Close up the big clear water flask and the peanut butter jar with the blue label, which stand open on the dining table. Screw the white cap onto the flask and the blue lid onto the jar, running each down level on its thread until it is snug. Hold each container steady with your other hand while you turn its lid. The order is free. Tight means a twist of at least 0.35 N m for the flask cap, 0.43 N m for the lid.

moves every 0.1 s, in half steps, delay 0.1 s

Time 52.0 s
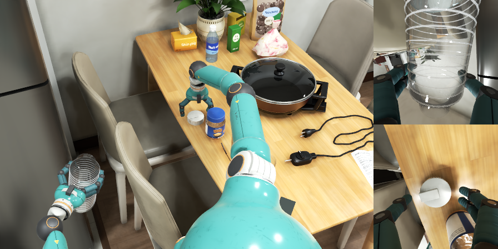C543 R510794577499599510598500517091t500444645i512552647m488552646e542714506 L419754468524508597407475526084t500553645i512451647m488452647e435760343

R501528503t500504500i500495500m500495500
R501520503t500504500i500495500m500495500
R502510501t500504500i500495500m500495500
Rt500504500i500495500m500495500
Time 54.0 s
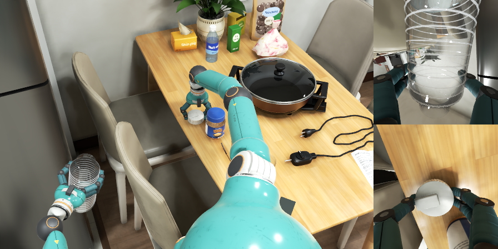C543 R510795577499599510598499517061t500458645i512536647m488536647e542715506 L419754468524508597407475526084t500553645i512451647m488452647e436760343

R489406485500494500500
R466392476501482503500
R444390468500470504500
R431392463502462507500
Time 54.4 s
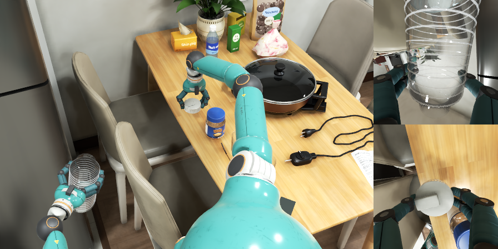C543 R502773572496599511595501530061t500458645i512536647m488536647e548701506 L419754468524508597407475526084t500553645i512451647m488452647e436760343

R425400460503456510500
R424404453505452510500
R423408444506448511500
R425414433509446510500
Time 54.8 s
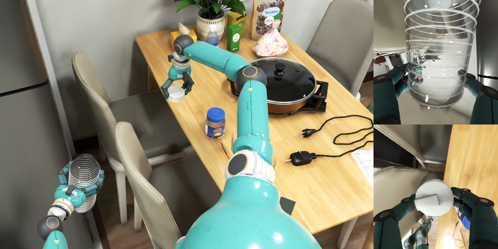C543 R485751562484598511578505562061t500458645i512536647m488536647e550694504 L419754468524508597407475526084t500553645i512451647m488452647e436760343

R428422421512444509500
R433432408512442509500
R437442396513440509500
R441450392515440506500
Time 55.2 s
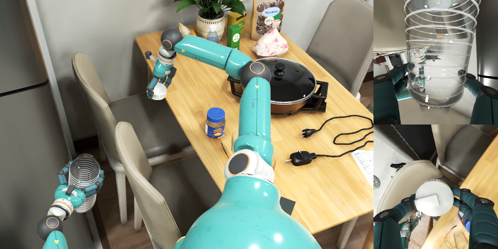C543 R469736542473596511543502590061t500458645i512536647m488536647e553689503 L419754468524508597407475526084t500553645i512451647m488452647e436760343

R444454389514442503500e494488498
R443458386515442501500e480492501
R443458386513444501500
R446460385511446498500
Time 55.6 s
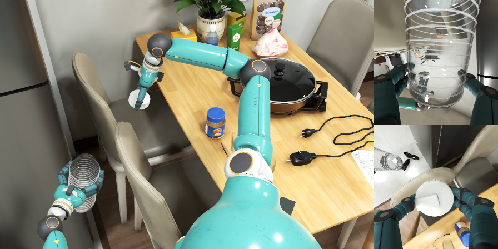C543 R457726517467594509500491600061t500458645i512536647m488536647e548688503 L419755468524508597407475526084t500553645i512451647m488452647e436760343

R444458384512446496500
R441464385512450496500
R439472386510452495500
R434496387508456497500e405508491
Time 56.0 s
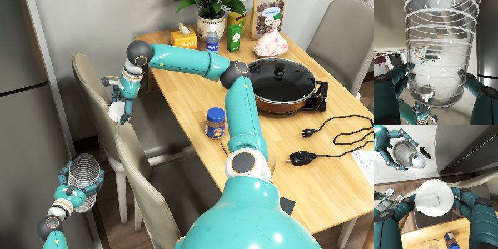C543 R444718491468594505461482591061t500458645i512536647m488536647e531690504 L419754468524508597407475526084t500553645i512451647m488452647e435760343

R430522392508460497500e407512486
R430548402507464498500e412524483
R436568422506470500500e425532482 Le502504501
R453568456504482501500e455532489
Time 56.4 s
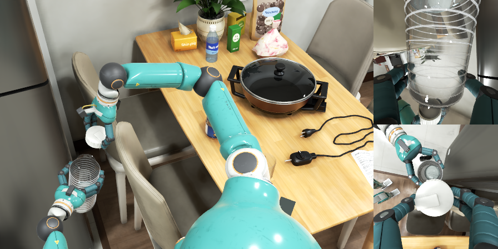C543 R429728470469595501438479576061t500458645i512536647m488536647e511695500 L418755468524508597407475526084t500553645i512451647m488452647e436760343

R472560485502492501500e484528498
R489544500502496501500e496518500
R496518500
R500504500
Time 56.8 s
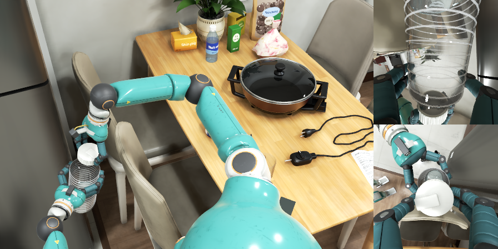C543 R425736468468595501435477572061t500458645i512536647m488536647e509699499 L419754468524508597407474526084t500553645i512451647m488452647e436760343

hold
hold
R500498500
hold
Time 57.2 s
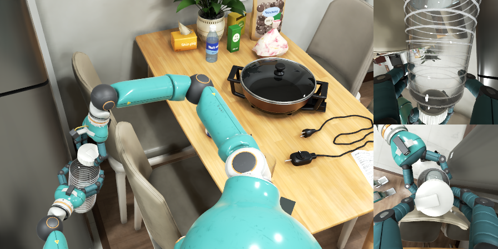C543 R425737468468595501435477572061t500458645i512536647m488536647e509699500 L419754468524508597407475526084t500553645i512451647m488452647e436760343

hold
hold
R494500498491498501500
R489500496484496502500
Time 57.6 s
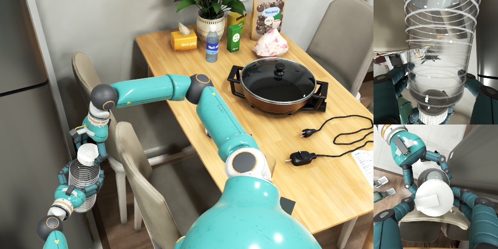C543 R424737467468595498434479572061t500458645i512536647m488536647e509700500 L419754468524508597407475526084t500553645i512451647m488452647e436760343

R489504496486490503500
R493508497490484503500
R494508498495480502500
R496508499501476503500
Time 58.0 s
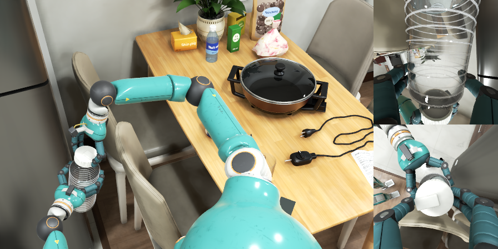C543 R422738467467594487427483566061t500458645i512536647m488536647e509702500 L419754468524508597407475526084t500553645i512451647m488452647e436760343

R497506497506472502500
R498506495508470501500
R498504495508468501500
R498504495510466502500
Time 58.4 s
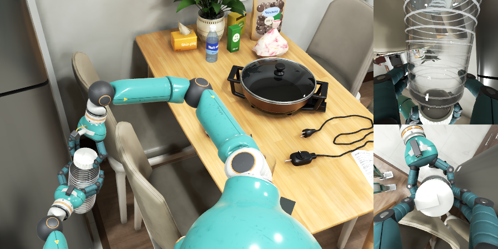C543 R422739465470594484414480547061t500458645i512535647m488536647e508703500 L418755468524509597407475526084t500553645i512451647m488452647e436760343

R498504495515468501500
R497506497519472501500
R497506497521476502500
R498506499520480499500
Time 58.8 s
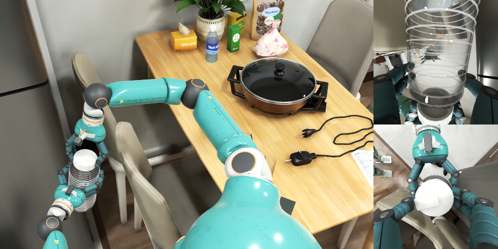C543 R422741465472596490406475524061t500458645i512535647m488536647e505703498 L418754468524508597407475526084t500553645i512451647m488452647e436760343

R500506500516484498500
R499508502513488499500
R497512501508492501500
R496514500
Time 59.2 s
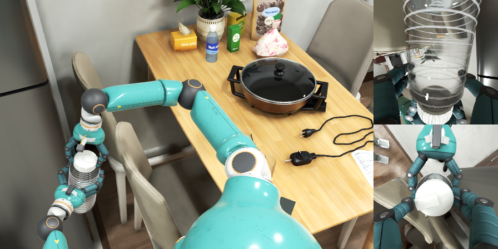C543 R421743465474596497404474512061t500458645i512535647m488536647e503703497 L419754468524508597407475526084t500553645i512451647m488452647e436760343

R497510501500498500500
hold
hold
R499502502497520501500
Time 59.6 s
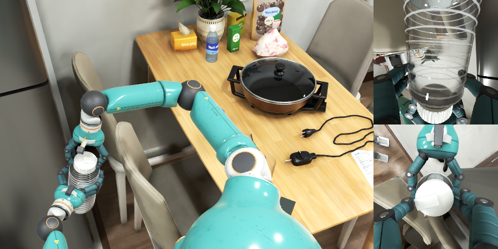C543 R421744465474597497404475511061t500458645i512535647m488536647e503703497 L418755468524509597407475526084t500553645i512451647m488452647e436760343

R499504502490540503500
R502504501485560505500
R503504503481576505500
R503504503478588507500
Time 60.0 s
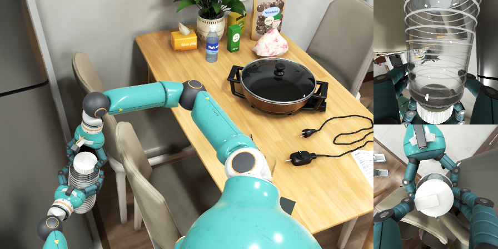C543 R421744465470596499418475552061t500458645i512535647m488536647e504704498 L418755468524509597407475526084t500553645i512451646m488452647e436760344

R502504501476596508500
R503504499476600508500
R503504499476600508500e500498500
R503504499474600507500
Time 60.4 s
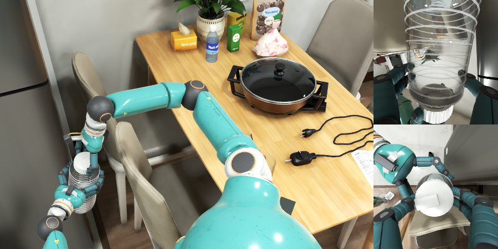C543 R422744465466594505476486596061t500458645i512535647m488536647e505704498 L419755468525509597407475526084t500553645i512451646m488452647e436760344

R503504499474602507500
R501504496476602508500
R501504496476600508500
R500504496474600507500
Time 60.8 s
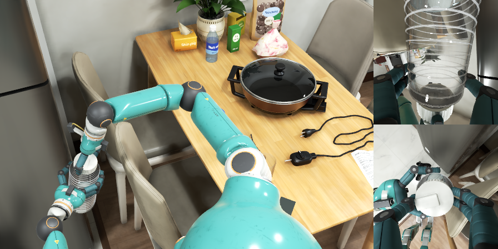C543 R422744465467593513549505587061t500458645i512535647m488536647e503705497 L419755468525509597407475526084t500553645i512451646m488452647e436760343

R500506496474600507500
R500504496474598507500
R500504496474600507500
R497504497474602507500
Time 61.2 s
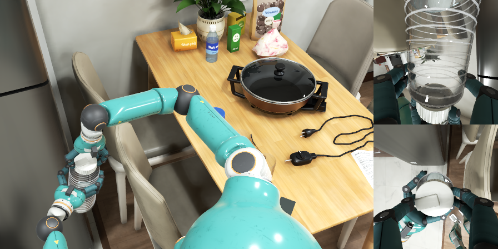C543 R422744465474595518594520529061t500458645i512536647m488536647e498707495 L418755468524508597407475526084t500553645i512451646m488452647e436760343

R497504497474600507500
R497504497476600508500e485494490
R497504497476600508500e491484495
R496502499476598508500
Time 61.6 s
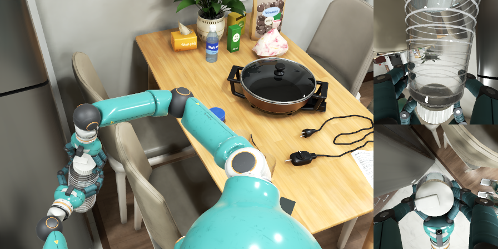C543 R422744464481597517585525454061t500458645i512536647m488536647e494706492 L418755468524508597407475526084t500553645i512451646m488452646e436760343

R496502500474596507500
R496502500476592508500e495502496
R496504500478588507500e502490501
R496502500478580507500
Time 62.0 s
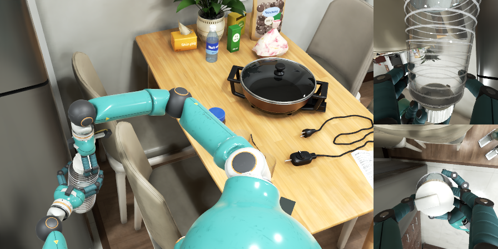C543 R421744464486598511535516407061t500458645i512536647m488536647e493705492 L418754468524508597407475526084t500553645i512451646m488452646e436760343

R497502501481572505500
R497502501483562504500
R497504501485554505500
R497502501488546504500
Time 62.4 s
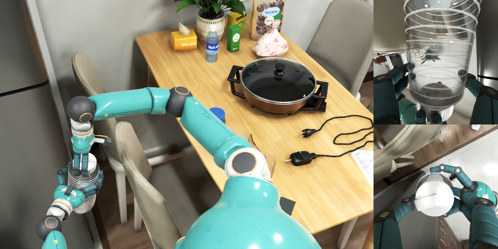C543 R421744464486599506490505401061t500458645i512536647m488536647e494706492 L418755468525509596407475527084t500553645i512452646m488453646e436760344

R497502501490538503500
R498502506493530502500
R498502506495524502500
R498502506497520503500
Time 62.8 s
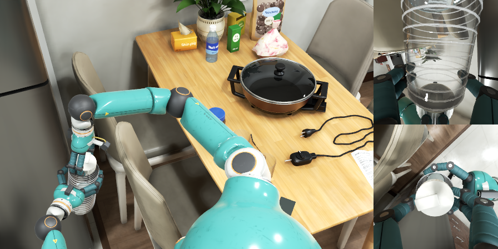C543 R421744464486599503471499404061t500458645i512536647m488537647e494706493 L418754468526509596407476528081t500552645i512453646m488454646e436759344

R498502506497516501500
hold
hold
R498504506499506502500t500521497i500483497m500483497
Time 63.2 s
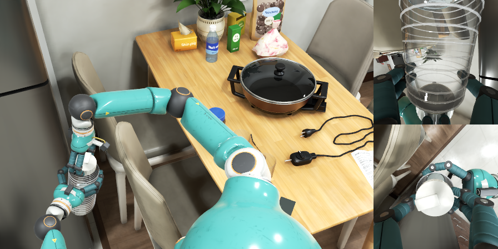C543 R421744464486599503468498405061t500458645i512536647m488537647e494707493 L419754468527509596407476529081t500552645i512453646m488454646e436759344

R498504506502504501500t500507499i500494499m500494499
R498502506502504501500t500499500i500501500m500501500
R496502505502504501500t500498500i500502500m500502500
R498504506500502500500t500496500i500502500m500502500
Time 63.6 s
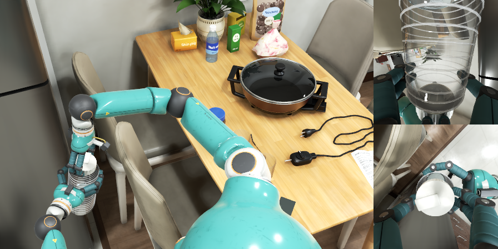C543 R420744464485599504470499405065t500457645i512540647m488538647e494706493 L419754468526508596407475527080t500551645i512453646m488454646e436760344

R499500502500500500500t500496500i500502500m500504500
R504488500t500489500i500513500m500513500
R507476498500500500500t500486500i500523499m500520500
R511456498499492504500t500476500i500524499m500526499
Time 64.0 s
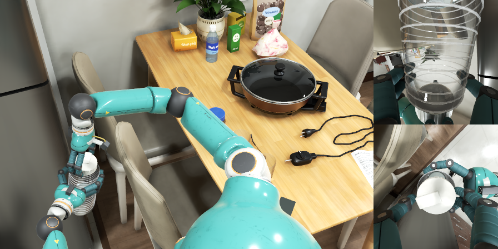C543 R421742464485599504470499405086t500447645i512551647m488550647e495705493 L419754468525508597407475526080t500550645i512453646m488453646e436760343

R516438504499480508500t500480501i500518500m500522500
R516432515499456519500i500512500
R514436525504434529500t500495500m500506500
R511450528509424531500t500498500
